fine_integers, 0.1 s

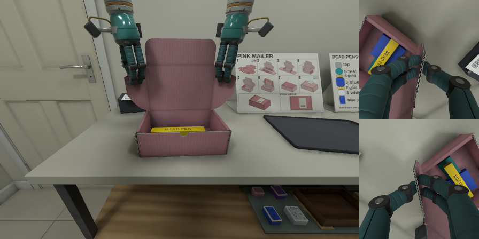R 604 -139 1006, 9 2 -100, -82 56 -6, 0, tips 0 -7 145, 12 6 145, -12 10 146. L 588 131 1003, 9 -3 -99, 76 64 5, 0, tips 0 8 145, 12 -4 145, -12 -8 146. Base. Head 0 25. Camera 200 0 1053, 91 0 -42, 0 -100 0
60378,-13876,100640,-14228,26940,-343,0,0,-697,14482,1151,562,14539,-1152,960,14573,58799,13103,100310,12876,27555,141,0,0,833,14503,1151,-435,14549,-1152,-820,14602,0,0,0,-13,4346

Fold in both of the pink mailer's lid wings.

59092,-12795,100541,-10100,28468,212,46,0,1213,13377,1152,-702,13888,-1151,-635,13843,57675,11904,100323,8743,28849,-416,0,0,-1203,13359,1152,833,13897,-1151,683,13894,-3,3,-1,-17,4347
